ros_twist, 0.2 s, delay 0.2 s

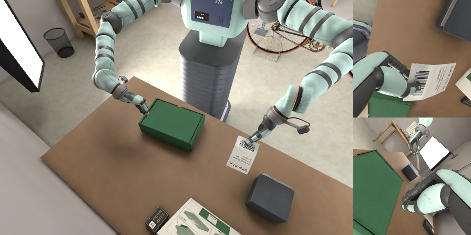R 592 -83 146, 9 38 -92, 1 92 38, 0, tips 12 33 105, 18 43 106, 4 43 105. L 575 324 174, 80 -50 -34, 38 -3 93, 0, tips 11 -37 104, 14 -44 105, 5 -44 105. Base. Camera 923 245 761, -49 -27 -83, -43 90 -5

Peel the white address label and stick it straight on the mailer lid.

right_twist: {linear: {x: -0.008, y: -0.025, z: 0.010}, angular: {x: -0.12, y: 0.01, z: -0.03}}
right_gripper: {position: 0.000}
right_thumb: {thumb_x: 0.005, thumb_y: 0.027, thumb_z: -0.011}
right_index: {index_x: 0.000, index_y: -0.010, index_z: -0.010}
right_middle: {middle_x: 0.000, middle_y: -0.010, middle_z: -0.006}
left_twist: {linear: {x: -0.048, y: -0.234, z: -0.005}, angular: {x: 0.02, y: 0.04, z: 0.04}}
left_gripper: {position: 0.000}
left_thumb: {thumb_x: 0.000, thumb_y: 0.000, thumb_z: 0.000}
left_index: {index_x: 0.000, index_y: 0.000, index_z: 0.000}
left_middle: {middle_x: 0.000, middle_y: 0.000, middle_z: 0.000}
cmd_vel: {linear: {x: 0.000, y: 0.000}, angular: {z: 0.00}}
